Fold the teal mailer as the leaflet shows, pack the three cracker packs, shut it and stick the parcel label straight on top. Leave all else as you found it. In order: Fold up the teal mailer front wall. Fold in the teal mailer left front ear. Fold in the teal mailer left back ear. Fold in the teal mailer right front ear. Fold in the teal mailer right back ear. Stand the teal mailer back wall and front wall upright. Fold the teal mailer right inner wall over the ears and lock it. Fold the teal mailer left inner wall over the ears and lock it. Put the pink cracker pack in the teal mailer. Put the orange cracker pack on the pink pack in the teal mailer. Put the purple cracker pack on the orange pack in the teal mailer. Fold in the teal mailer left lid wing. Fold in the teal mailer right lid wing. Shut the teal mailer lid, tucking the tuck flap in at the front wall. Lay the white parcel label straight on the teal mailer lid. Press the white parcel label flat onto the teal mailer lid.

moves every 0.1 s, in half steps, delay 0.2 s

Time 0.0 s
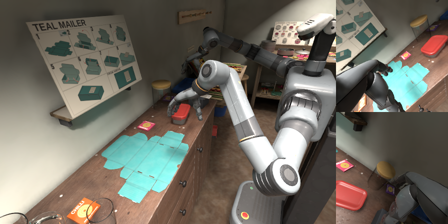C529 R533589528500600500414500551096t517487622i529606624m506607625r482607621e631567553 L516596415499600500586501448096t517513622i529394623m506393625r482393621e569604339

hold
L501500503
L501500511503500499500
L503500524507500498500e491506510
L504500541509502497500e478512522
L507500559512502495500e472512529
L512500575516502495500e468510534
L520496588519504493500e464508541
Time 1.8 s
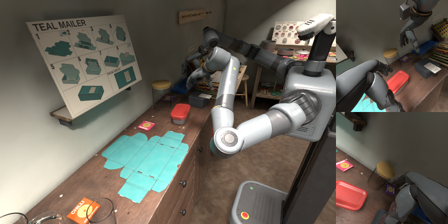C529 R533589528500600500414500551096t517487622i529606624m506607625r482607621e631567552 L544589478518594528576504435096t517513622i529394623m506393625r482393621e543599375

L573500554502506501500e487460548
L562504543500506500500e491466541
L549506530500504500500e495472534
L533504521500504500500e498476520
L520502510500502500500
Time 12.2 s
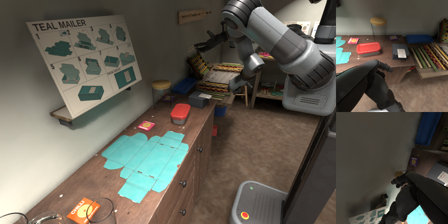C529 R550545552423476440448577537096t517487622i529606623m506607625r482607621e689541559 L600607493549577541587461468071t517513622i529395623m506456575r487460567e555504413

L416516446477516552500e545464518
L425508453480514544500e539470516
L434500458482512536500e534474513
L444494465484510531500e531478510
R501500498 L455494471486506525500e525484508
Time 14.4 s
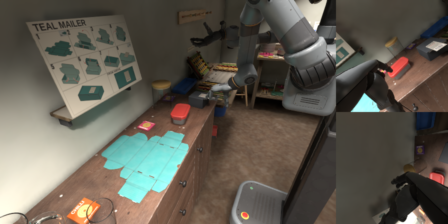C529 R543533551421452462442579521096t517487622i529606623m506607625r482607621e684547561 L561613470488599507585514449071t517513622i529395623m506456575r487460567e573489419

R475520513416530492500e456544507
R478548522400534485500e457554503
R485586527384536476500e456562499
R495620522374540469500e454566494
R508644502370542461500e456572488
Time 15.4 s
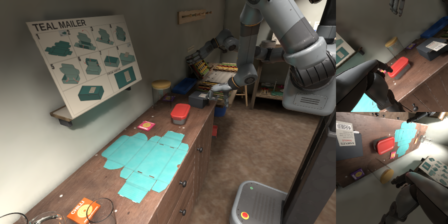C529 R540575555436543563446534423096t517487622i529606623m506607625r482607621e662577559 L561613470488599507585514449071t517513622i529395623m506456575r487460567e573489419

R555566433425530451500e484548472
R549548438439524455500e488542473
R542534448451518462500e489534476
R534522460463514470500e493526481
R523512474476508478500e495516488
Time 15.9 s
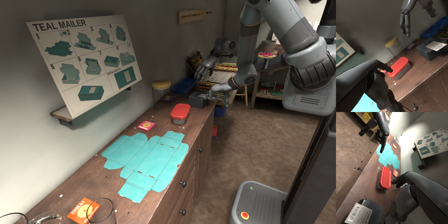C529 R557600534485598516429501429096t517487622i529606623m506607625r482607621e658592551 L561613470488599507585514449071t517513622i529395623m506456575r487460567e573489419

R512506487487504488500e495508494
R506502495
hold
hold
hold
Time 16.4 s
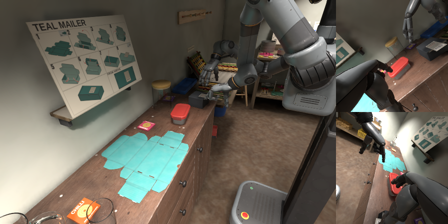C529 R563603527503600496425500434096t517487622i529606623m506607625r482607621e657596548 L561613470488599507585514449071t517513622i529395623m506456575r487460567e573489419

Rm500498500
Rm500481499r501490501
Rm500456486r504458495
Ri500499500m500444464r505437468
Rm500458457r504448448
Rm500481468r501476454
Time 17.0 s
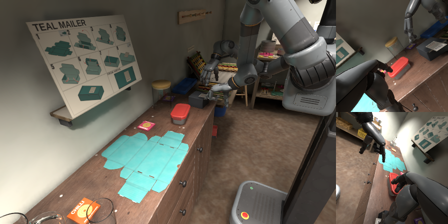C529 R563603527503600496425500434092t517487622i529606623m506586622r483592622e657596548 L561613470488599507585514449071t517513622i529395623m506456575r487460567e573489419

Rm500495486r500496476
Rm500498493r500500492
Rm500500496
Rm500500497 B500500502
B500500507
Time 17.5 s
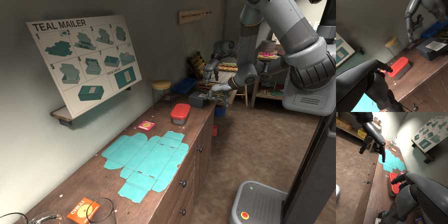C529 R563603527503600496425500434071t517487622i529605624m506544578r487540568e657596548 L561613470488599507585514449071t517513622i529395623m506456575r487460567e573489419

B500500516
B500500525
R497498497 B500500532
B500500538
B500500544
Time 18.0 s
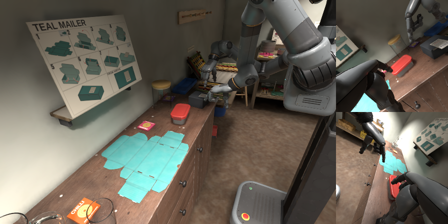C529 R558603522503600496428500430071t517487622i529605624m506544575r487540567e652596548 L559613465487599507588514454071t517513622i529395623m506456575r487460567e573489416

L501500498 B500500551
B500500557
R499500497 B500500562
B500500567
B500500572
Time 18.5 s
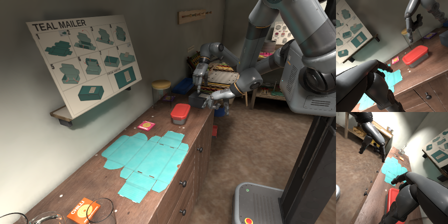C529 R543603502504600497442500418071t517487622i529605624m506544575r487540567e632596545 L555613446486599504595514471071t517513622i529395623m506456575r487460567e578489401

B500500575
L501498498 B500500578
B500500581
B500500584
B500500585
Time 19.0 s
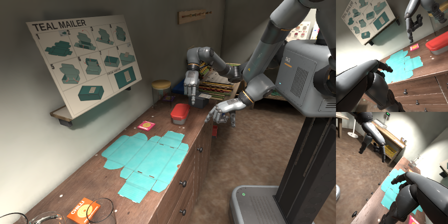C529 R528603467505600498467500406071t517487622i529605624m506544575r487540567e602596534 L555613416486599500599514498071t517513622i529395623m506456575r487460567e589489380

B500500585
B500500584
B500500583
B500500581
B500500579
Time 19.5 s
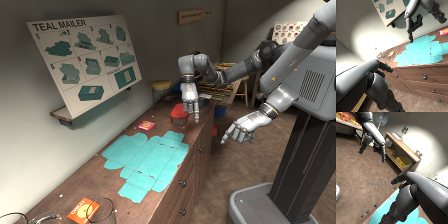C529 R524603425505600500498500400071t517487622i529605624m506544575r487540567e573596511 L565613385487599496595514529071t517513622i529395623m506456575r487460567e609489361

B500500576
B500500572
B500500567
B500500562
B500500556
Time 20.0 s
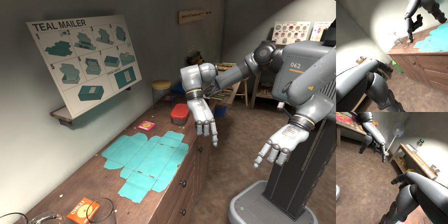C529 R532603387505600501527500404071t517487622i529605624m506544575r487540567e554596483 L583613361488599492582514555071t517513622i529395623m506456575r487460567e631489350

L499500502 B500500550
B500500544
R499500502 B500500537
B500500530
B500500522
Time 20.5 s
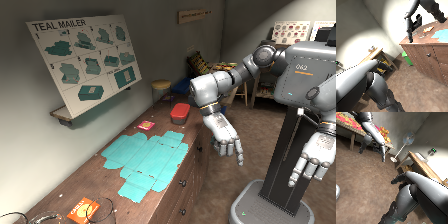C529 R543603363504600502545500411071t517487622i529605624m506544575r487540567e546596461 L598613347490599490570514570071t517513622i529395623m506456575r487460567e649489347

R499500502 B500500515
R499500504 L497500501 B500500507
B503500502
B510500500
B520500500
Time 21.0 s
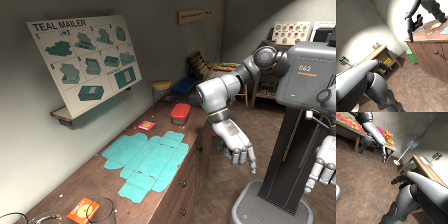C529 R547603356504600503551500414071t517487622i529605624m506544575r487540567e544596453 L603613344490599489566514574071t517513622i529395623m506456575r487460567e655489346

B530500499
B540500500
B548500500
R497502497 B555500500
B560500500
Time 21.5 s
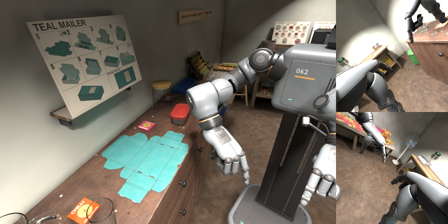C529 R537603345504600502551500414071t517487622i529605624m506544575r487540567e535596443 L593613333490599489566514574071t517513622i529395623m506456575r487460567e647489337

B564500500
B567500500
B568500500
B567500501
B565500501
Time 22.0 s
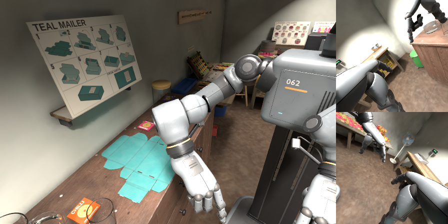C529 R514603319504600502551500414071t517487622i529605624m506544575r487540567e513596418 L570613307491599489566514574071t517513622i529395623m506456575r487460567e625489312

B561500500
B556500500
B549500500
B541500500
B532500500
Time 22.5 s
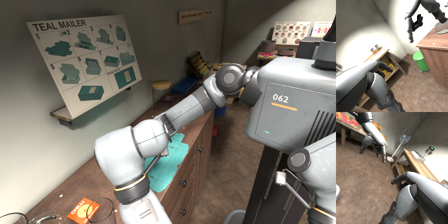C529 R492604294504600503551500414071t517487622i529605624m506544575r487540567e491596393 L548613282491599490565514574071t517513622i529395623m506456575r487460567e602489286

B523500500
B513500500
B504500499
B500500494
B499500486
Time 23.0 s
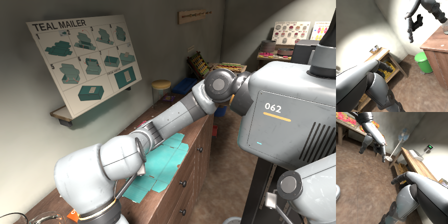C529 R483604284504600503551500414071t517487622i529605624m506544575r487540567e480596381 L539614272491599490565514574071t517513622i529395623m506456575r487460567e592489274

B500500476
B500500468
R496502501 B500500461
R499500504 L499500502 B500500454
B500500448
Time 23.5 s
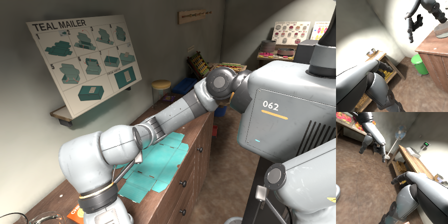C529 R478603293504600502544500410071t517487622i529605624m506544575r487540567e482596388 L533613276490599490571514569071t517513622i529395623m506456575r487460567e586489275

L499498502 B500500442
B500500437
L499500502 B500500431
R499500502 B500500427
L501500503500502500500 B500500423
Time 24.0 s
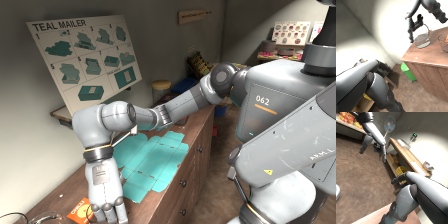C529 R467603320505600501524500403071t517487622i529605624m506544575r487540567e489596410 L516613292488599493584514552071t517513622i529395623m506456575r487460567e569489278

B500500420
B500500418
B500500417
B500500417
B500500417
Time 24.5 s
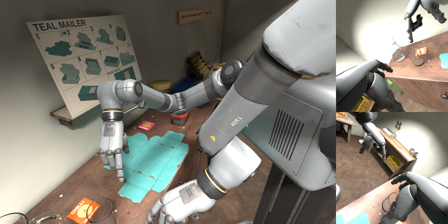C529 R460603359505600500494500400071t517487622i529605624m506544575r487540567e508596438 L500613318486599497596514525071t517513622i529395623m506456575r487460567e546489289

B500500417
B500500419
B500500422
B500500426
B500500430
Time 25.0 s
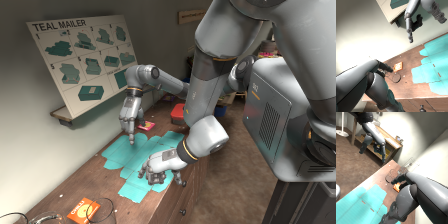C529 R466603400505600498464500407071t517487622i529605624m506544575r487540567e536596461 L491613349486599501599514494071t517513622i529395623m506456575r487460567e527489307

B500500435
B500500440
B500500446
B500500453
R499500497 L499500497 B500500461
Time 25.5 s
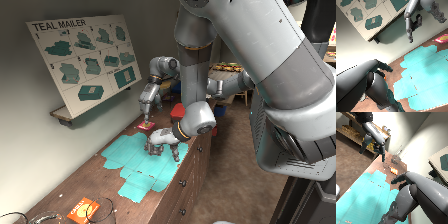C529 R480603431504600497442500418071t517487622i529605624m506544575r487540567e564596472 L491613375487599504594514470071t517513622i529395623m506456575r487460567e515489326

B500500468
R499498497 B500500475
L501500498500498500500 B500500483
R499500497 L501500498 B500500491
hold
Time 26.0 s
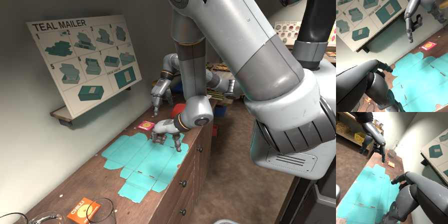C529 R490603445504600497432500427071t517487622i529605624m506544575r487540567e580596476 L494613388487599506590514458071t517513622i529395623m506456575r487460567e511489338

L499500497
hold
hold
hold
hold
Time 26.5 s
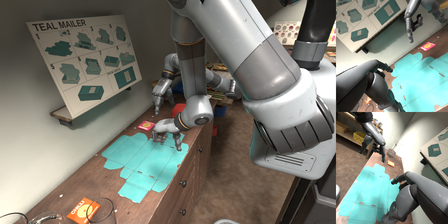C529 R491603445504600497431500427071t517487622i529605624m506544575r487540567e582596476 L494613388487599506590514458071t517513622i529395623m506456575r487460567e511489339

L504502501501498496500
L512510502505494491500
L524520503510488482500e484512499
L536528505513480471500e477518499
L548534509518474462500e470524497
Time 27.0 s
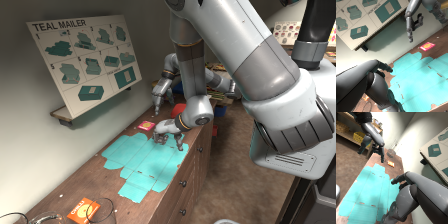C529 R491603445504600497431500427071t517487622i529605624m506544575r487540567e582596476 L496615389492599508592511461071t517513622i529395623m506456575r487460567e510490339

L562538511522466450500e461532492
L573538515524456443500e456540488
L581534517525448434500e452548487
L587530523523438426500e449556482
L592520529521430419500e446564477
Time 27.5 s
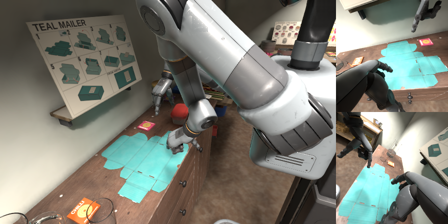C529 R490603445504600497431500427071t517487622i529605624m506544575r487540567e582596476 L514624392528591530596473492071t517513622i529395623m506456575r487460567e501498338

L590512533519420412500e448572473
L585500537517412407500e448578467
L576490539510406402500e453584462
L563482541503404396500e458586455
L547476544499400391500
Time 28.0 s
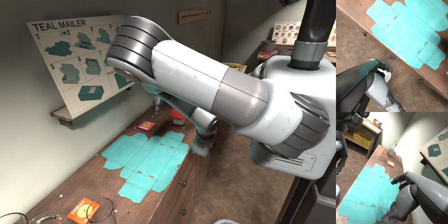C529 R490603445504600497431500427071t517487622i529605624m506544575r487540567e582596476 L539625403546549574533413537071t517513622i529395623m506456575r487460567e487516332

L528472544494398387500
L511470543490400386500e482596444
L494472540487402383500e490596438
L478476535485406380500e497590436
L461480530487410381500e509588440
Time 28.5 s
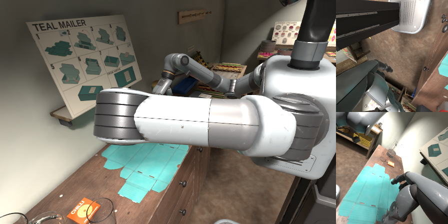C529 R490603445504600497431500427071t517487622i529605624m506544575r487540567e582596476 L547616416499533595417447517071t517513622i529395623m506456575r487460567e479540320

L449488524490414386500e514586435
L438496516491418388500e520582435
L429504507496422394500e526572437
L423510497500428401500e529560440
L422516488502434408500e532550445
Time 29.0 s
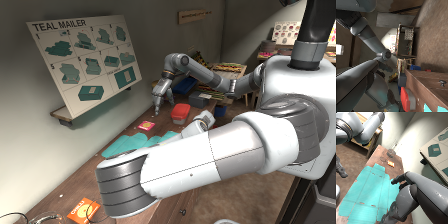C529 R490603445504600497431500427071t517487622i529605624m506544575r487540567e582596476 L533613423480563575430544444071t517513622i529395623m506456575r487460567e481562304

L424524482505438418500e532546451
L428526477506442428500e530538457
L435526473507450439500e528528463
L443526474506456449500e524522470
L453524475506464462500e520518477
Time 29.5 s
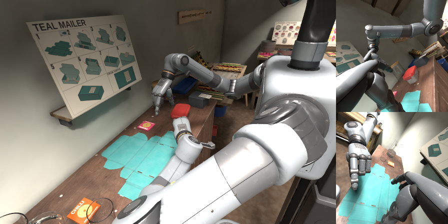C529 R490603445504600497431500427071t517487622i529605624m506544575r487540567e582596476 L514618420495574567510567427071t517513622i529395623m506456575r487460567e489574289

L467518479505472472500
L478512485504482480500
L488508492501490490500
hold
hold
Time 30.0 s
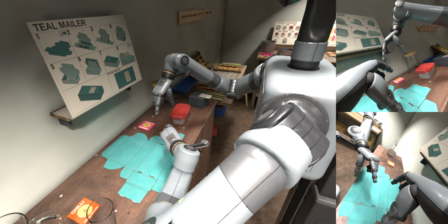C529 R490603445504600497431500427071t517487622i529605624m506544575r487540567e582596476 L503623415501572570554558439071t517513622i529395623m506456575r487460567e494579283

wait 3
L502498501
hold
hold
R495518490t500502501i500499501 L500502500498496499500t500498501i500501501
R486538477500498500500i500498501 L503506499492492500500i500503502
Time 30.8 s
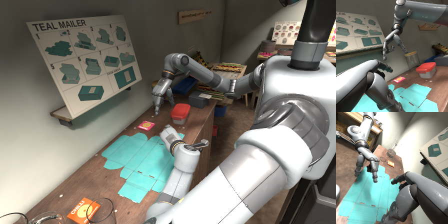C529 R490603445504600497431500427071t517487622i529605624m506544575r487540567e582596476 L503623414500572569555558440071t517513622i529395623m506456575r487460567e494579283

R481556469 L503510499488490498500t500497501
R478564464500498500500i500497501 L503514497486488498500t500499500i500505501
R477570461500496500500t500502501 L505514497484486499500t500495501i500501500
R475572459499496502500t500503501i500497500 L505514497482486498500t500490502i500503501m500500499r500500499
R475572459i500498500 L505514497482486496500t499495501i500498499m500500499r500500499
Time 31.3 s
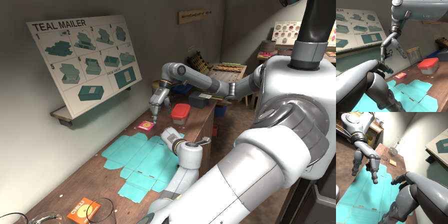C529 R487614439504600497432500426068t517489623i529603625m506544575r487540567e581600472 L503625414497577563560552440065t517510623i528400625m506456575r487460567e493579285

R477568461499498502500i500498500 L505512497482484496500t500496500i500500499m500501500r500499500
R481558467499496502500t500503501i500497501m500500499 L505514497482484498500i500499499m500500501r500500501e488506532
R487544475t500507502i500493502m500500498r500500498 L505514497484486499500t500497499i500501498e489506534
R492524487t500501500i500498500m500500499r500500499 L504514499484486499500t500498500i500499499m500499500
R497508495500500500500t500503501i500496501m500500499r500500499 L506514500482486498500t500489501i500505500m500500497r500500498
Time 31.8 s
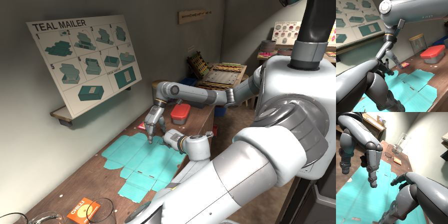C529 R480633429504600496435499424062t517492624i528599625m506544575r487540567e577605466 L504630413491587549570540441054t517502624i528407627m506457575r487459567e490581293

Rt500505501i500494500m500500497r500500497 L505512497482486498500t500496499i500497499m500500499r500500499
Rt499498499i500504499m500500501r500500501 L505512497482486496500t500496497i500503499
L505514497482486496500t500499496i500505495m500500502r500500501
Rt500495499 L504514499484486499500t500493500i500505501m500500499r500500499
L504514499484484499500t500500498i500500501m500500501r500500501
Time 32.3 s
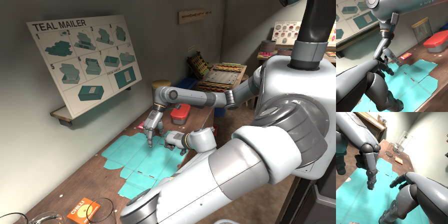C529 R479636427504600496435500424053t517498625i528591626m506544572r487540564e577606465 L505634412488593534577530444047t517495624i528407626m506456574r487460566e489585301

L504514499482486498500t500497493i500504494
L504512499482486496500m500500501r500500501
L503512499484486497500t500498493i500504492
L503512497488488498500t500498494i500502493
L503508499490492499500t500497499i500503498e501504523
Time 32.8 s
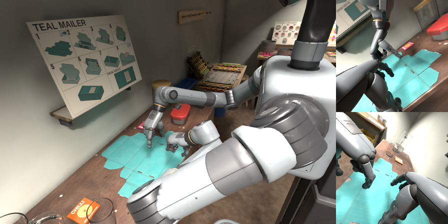C529 R479636427504600496435500424061t517493624i528599625m506544575r487540567e577606465 L506638411487598515586518452037t517490616i527416620m506456575r487460567e489589311

L503504499494496500500t500493499i499507499m500500498r500500498
Lt500499499i500501497m500499500r500500499
L500500500t500498499i500502499m500500499
Lt500496499i500504499m500500498r500500498
Lt500502500i500499499m500500501r500500501
